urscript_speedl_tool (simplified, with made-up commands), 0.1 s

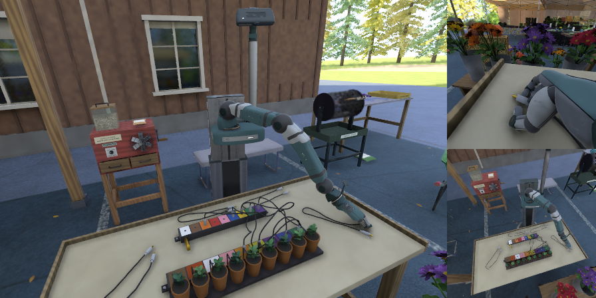R 610 710 805, 61 78 9, 18 -2 -98, 14, tips 17 26 107, 17 68 108, 6 43 73. Base. Camera 712, -2 37 93, 100 5 0

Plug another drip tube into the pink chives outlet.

speedl(in_tool([0.000, 0.000, 0.000, 0.00, 0.00, 0.00]), a=5)
rq_move(218)
set_thumb([0.000, 0.000, 0.000])
set_index([0.000, 0.000, 0.000])
set_middle([0.000, 0.000, 0.000])
set_base([0.000, 0.000, 0.00])
